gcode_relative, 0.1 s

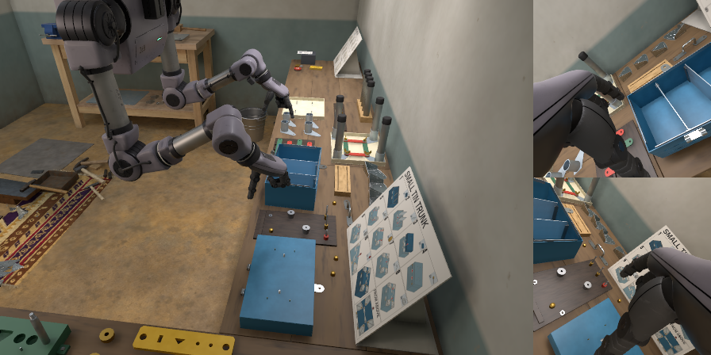R 458 -220 1044, 4 2 -100, 87 50 5, 71, tips 15 -12 123, 26 105 124, 5 44 74, -11 40 66, -27 38 60. L 423 292 1048, 0 0 -100, -100 0 0, 71, tips 15 12 123, 26 -104 124, 5 -44 75, -11 -40 66, -27 -37 60. Base. Camera 554 -1038 1623, -11 83 -55, 99 13 0

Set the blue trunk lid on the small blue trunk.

T1 G91 G1 X0.0 Y0.0 Z0.0 A0.0 B0.0 C0.0 S70.8
T2 G91 G1 X0.0 Y0.0 Z0.0 A0.0 B0.0 C0.0 S71.6
M100 (base) -7.3 -31.1 -0.1
